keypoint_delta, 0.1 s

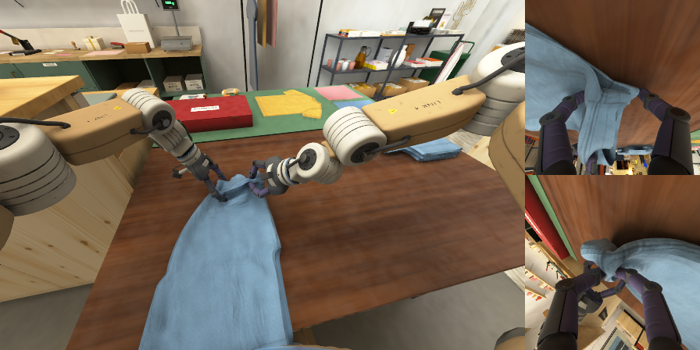R -32 368 354, -59 67 45, 14 64 -76, 3, tips 0 -13 144, 0 6 142. L -129 430 389, 42 90 8, -19 0 98, 75, tips 0 46 146, 0 -46 146. Base. Camera 1248, 0 69 72, 100 0 0

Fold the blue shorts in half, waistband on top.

R500500500501502497500496504t500526485i500467478 L500502500500500496498501504t500498500i500503500
